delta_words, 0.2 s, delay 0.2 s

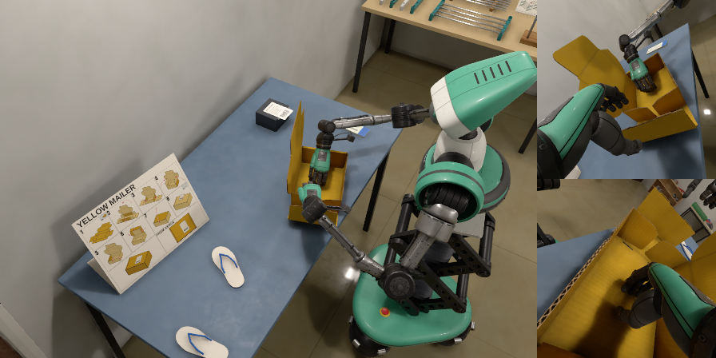R 224 1445 1304, 0 100 0, -20 0 -98, 29, tips 16 25 124, 21 68 125, 4 71 125, -13 72 122, -27 74 109. L 158 1289 1052, 0 96 30, -1 30 -95, 70, tips 15 -4 124, 21 -89 125, 4 -89 125, -13 -89 122, -28 -92 108. Base. Camera 1462, 0 74 67, 100 0 0

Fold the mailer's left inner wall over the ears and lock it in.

R right 1 down 12 away 1 tipaway 0 open 4t499497501i500503501m500500500r500500500l500500500 L left 15 down 54 near 65 tipaway 10t500500500i500500500m500500500r500500500l500500500 B500500500
